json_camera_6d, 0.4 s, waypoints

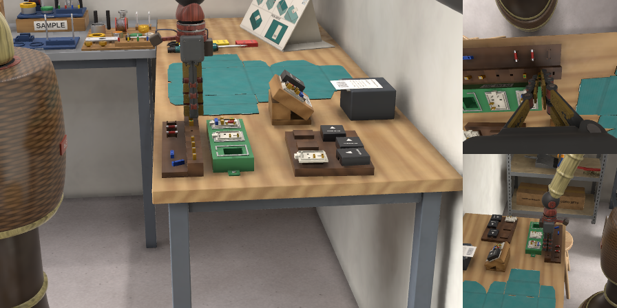R -87 -104 1779, 1 93 36, -8 -36 93, 6. Base. Camera 603, -1 -93 -36
{"arm": {"position": [-0.087, -0.104, 1.779], "rotation": [-0.997, 0.041, -0.071, -0.081, -0.358, 0.930], "gripper": 0.006}, "base": [0.000, 0.000, 0.000]}

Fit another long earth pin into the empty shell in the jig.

{"arm": {"position": [-0.081, -0.135, 1.758], "rotation": [-0.997, 0.042, -0.071, -0.081, -0.359, 0.930], "gripper": 0.000}, "base": [0.000, 0.000, 0.000]}
